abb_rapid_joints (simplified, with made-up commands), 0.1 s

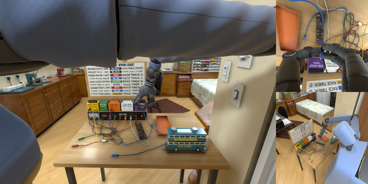R joints 91 78 -101 114 -64 -1 26, 663 -485 182, 21 21 -95, -17 97 18, 2, tips 0 -14 159, 15 10 159, -15 13 161. Torso joints 794. Base. Camera -121 -425 556, 95 -4 -31, -5 -100 -2
MoveAbsJ [91.2,77.7,-100.7,114.2,-64.0,-1.2,26.5], v10, fine, tool0;
g_MoveTo 2.5;
Set_thumb [0.0,-13.8,159.3];
Set_index [15.2,9.8,159.4];
Set_middle [-15.2,12.6,160.9];
Set_torso [793.6];
Set_base [0.0,0.0,0.0];

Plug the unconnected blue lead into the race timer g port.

MoveAbsJ [87.4,73.3,-101.2,107.8,-61.8,-1.0,29.7], v400, fine, tool0;
g_MoveTo 0.3;
Set_thumb [0.0,-0.8,151.1];
Set_index [15.2,0.9,154.4];
Set_middle [-15.2,0.7,154.9];
